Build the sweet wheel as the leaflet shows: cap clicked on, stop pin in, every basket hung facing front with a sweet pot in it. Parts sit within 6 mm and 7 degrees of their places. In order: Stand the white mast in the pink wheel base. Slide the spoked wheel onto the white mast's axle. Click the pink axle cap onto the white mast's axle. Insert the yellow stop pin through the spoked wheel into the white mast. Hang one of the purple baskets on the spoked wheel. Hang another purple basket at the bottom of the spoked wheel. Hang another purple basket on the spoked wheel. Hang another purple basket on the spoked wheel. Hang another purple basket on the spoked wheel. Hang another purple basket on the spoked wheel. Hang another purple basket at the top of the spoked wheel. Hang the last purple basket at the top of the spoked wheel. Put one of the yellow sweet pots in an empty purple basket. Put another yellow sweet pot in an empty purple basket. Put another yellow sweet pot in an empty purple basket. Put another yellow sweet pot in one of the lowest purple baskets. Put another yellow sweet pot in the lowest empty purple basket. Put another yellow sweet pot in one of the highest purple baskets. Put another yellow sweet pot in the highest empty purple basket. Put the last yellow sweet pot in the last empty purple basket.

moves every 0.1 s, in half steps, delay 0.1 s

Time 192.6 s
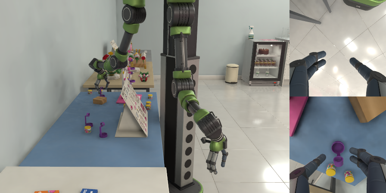C516 R410654827495600507421500439059t500461645i512537646m488538647e454581748 L583664529506600493574500567059t500539645i512463646m488463646e550591603

R499550504
R500540500
R499532502
R499526502
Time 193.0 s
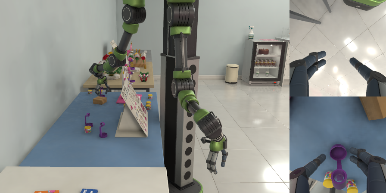C516 R410664827495600507421500439059t500461645i512537646m488538647e451578751 L583664529506600493574500567059t500539645i512463646m488463646e550591603

R500518500
hold
hold
Rt500504500i500496500m500496500
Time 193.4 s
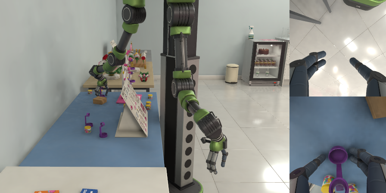C516 R409667827494600507421500439059t500461645i512537646m488538647e450577753 L583664529506600493574500567059t500539645i512463646m488463646e550591603

Rt500507500i500494500m500493500
Ri500495500m500495500
Rt500514497i500488498m500489498
Rt500522494i500481496m500482496
Rt500522493i500481496m500482496
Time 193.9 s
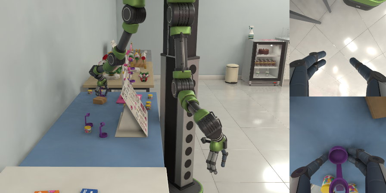C516 R409667827494600507421500439044t500470645i512532646m488531646e450577753 L583664529506600493574500567059t500539645i512463646m488463646e550591603

Rt500517495i500485497m500485496
Rt500515496m500485497
Ri500487497m500486497
Rt500514497i500487498m500487497
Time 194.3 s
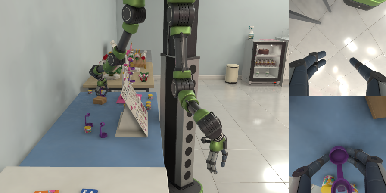C516 R409667827494600507421500439040t500472644i512529646m488529646e450577753 L583664529506600493574500567059t500539645i512463646m488463646e550591603

Rt500513497i500488498
Rm500488497
Rt500513497i500489498
R502498501t500512497i500490498m500489498
R502490501
R500480500501498498500
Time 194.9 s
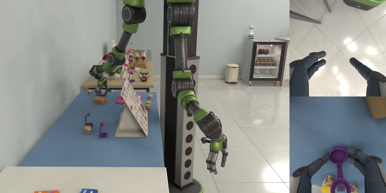C516 R409667827494600507421500439040t500472644i512529646m488529646e450577753 L583664529506600493574500567059t500539645i512463646m488463646e550591603

R492472491501496498500t500511497m500490498
R479468478503492497500
R457470457500488497500
R436472440498482499500
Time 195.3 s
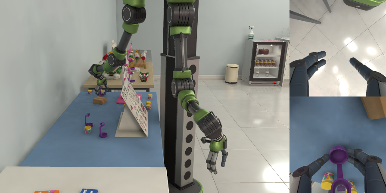C516 R408664826495600507422501438040t500472644i512529646m488529646e450578751 L583664529506600493574500567059t500539645i512463646m488463646e550591603

R413470424497476500500
R400470411497472503500
R401470409497472503500
R409474415500474503500
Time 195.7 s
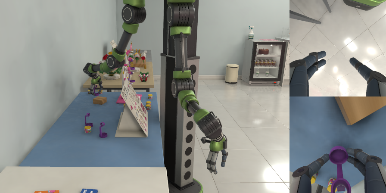C516 R397660816495600506429501429040t500472644i512529646m488529646e448580745 L583664529506600493574500567059t500539645i512463646m488463646e550591603

R429478435502480501500
R450484454502486501500
R472490474
hold
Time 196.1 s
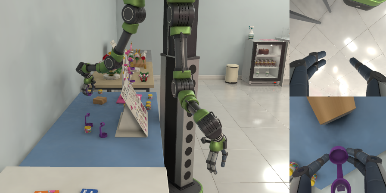C516 R384656805494600506438501421040t500472644i512529646m488529646e446581739 L583664529506600493574500567059t500539645i512463646m488463646e550591603

R495496496499498502500
hold
hold
hold
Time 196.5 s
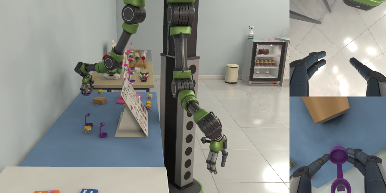C516 R382656803493600505440500420040t500472644i512529646m488529646e445581739 L583664529506600493574500567059t500539645i512463646m488463646e550591603

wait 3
R503498503
hold
hold
R502496501 L503496500
R502484501e499484502 L503484500e500484497
R502466501e499466502 L503468500e500466497
R502446501e500450500 L503448500e500450500
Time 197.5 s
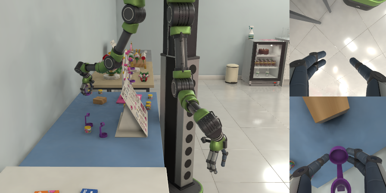C516 R382655804493600505440500420040t500472644i512529646m488529646e445580739 L583663529506600493574500567059t500539645i512463646m488463646e550591603

R502432501e501444498 L502434501e500442500
R503428500e501442498 L502430501e499440502
R503430500e501440498 L502432501e500440500
R503436500e500440500 L502436501e500440500
